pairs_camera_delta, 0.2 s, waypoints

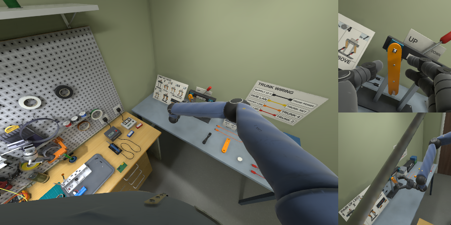R 180 -104 1061, 55 -59 59, 77 8 -64, 48, tips 0 -36 176, 15 35 178, -15 34 178. Base. Camera 959, 0 -68 -73

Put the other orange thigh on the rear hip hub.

position x=+23 y=+28 z=-11 rotation rx=+1.0 ry=-6.6 rz=+5.5 grip=+1 thumb thumb_x=+0 thumb_y=+0 thumb_z=+0 index index_x=+0 index_y=+1 index_z=+0 middle middle_x=+0 middle_y=+0 middle_z=+0 | base forward=+0 left=+0 turn_left=+0.0
